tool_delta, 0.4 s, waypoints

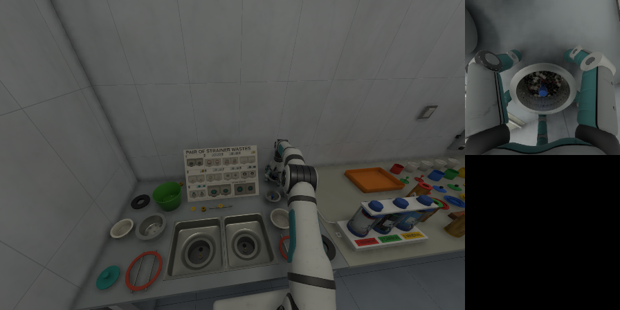R 284 717 765, 0 100 0, -11 0 99, 115, tips 0 -65 147, 62 -20 147, 38 53 147, -39 53 147, -62 -20 146. Base. Camera 1587, 0 57 82, 100 0 0

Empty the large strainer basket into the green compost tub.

R500500500500500501487t500505500i493502500m496494500r505493500l508503500 B499499500
